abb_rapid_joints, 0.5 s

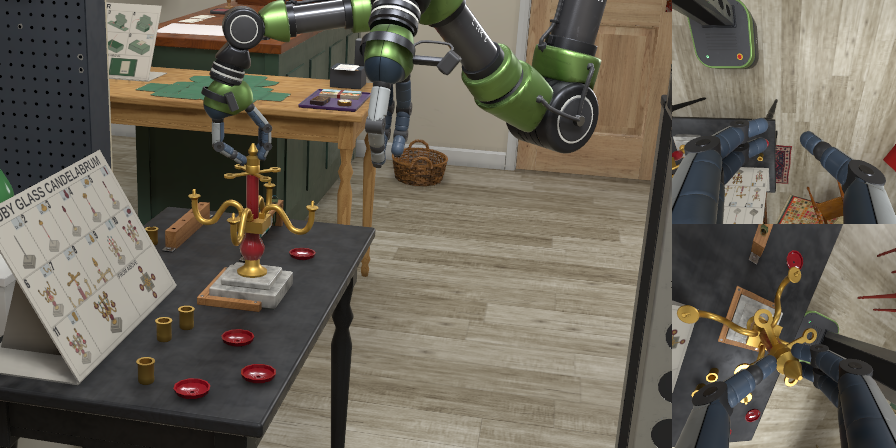R joints -20 48 33 3 -62 170, 670 -10 1017, -31 -18 -93, -82 -45 36, 16, tips 0 -16 144, 12 16 146, -12 19 147. L joints 44 6 129 -24 -103 -151, 342 524 1186, 1 -3 -100, 9 100 -3, 34, tips 0 26 146, 12 -25 146, -12 -25 147. Torso joints 823. Base. Camera 170 1725 1491, 18 -93 -32, -98 -20 3
T_ROB_R: MoveAbsJ [-19.9,47.9,33.4,3.0,-62.3,170.1], vmax, fine, tool0;
T_ROB_R: g_MoveTo 16.1;
T_ROB_R: Set_thumb [0.0,-15.6,143.8];
T_ROB_R: Set_index [11.5,16.0,145.6];
T_ROB_R: Set_middle [-11.5,19.2,146.9];
T_ROB_L: MoveAbsJ [43.6,6.0,129.3,-24.2,-102.7,-150.7], vmax, fine, tool0;
T_ROB_L: g_MoveTo 34.0;
T_ROB_L: Set_thumb [0.0,25.9,145.6];
T_ROB_L: Set_index [11.5,-25.2,146.5];
T_ROB_L: Set_middle [-11.5,-25.1,146.7];
Set_torso [822.7];
Set_base [0.0,0.0,0.0];

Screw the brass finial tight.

T_ROB_R: MoveAbsJ [-16.8,36.7,53.2,24.5,-68.6,131.2], vmax, fine, tool0;
T_ROB_R: g_MoveTo 31.4;
T_ROB_R: Set_thumb [0.0,-23.9,144.8];
T_ROB_R: Set_index [11.5,25.5,146.9];
T_ROB_R: Set_middle [-11.5,25.3,146.9];
T_ROB_L: MoveAbsJ [43.5,6.0,129.4,-24.3,-102.8,-150.7], vmax, fine, tool0;
T_ROB_L: g_MoveTo 34.1;
T_ROB_L: Set_thumb [0.0,26.1,145.6];
T_ROB_L: Set_index [11.5,-25.7,146.6];
T_ROB_L: Set_middle [-11.5,-26.0,146.6];
Set_base [0.1,0.0,0.0];
